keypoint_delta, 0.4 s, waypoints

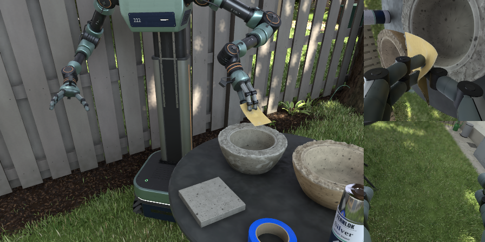R -524 471 1153, 24 37 -90, -89 -29 -36, 126, tips 0 -75 146, 12 74 147, -12 74 147. L 235 416 944, 27 68 -68, -18 73 66, 0, tips 0 4 145, 12 -7 147, -12 -8 148. Camera 1330, -2 44 90, 100 4 0

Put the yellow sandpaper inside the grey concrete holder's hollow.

R500500500500500499500500499 L505473420466539550468548543t500492496i500508497m500509496
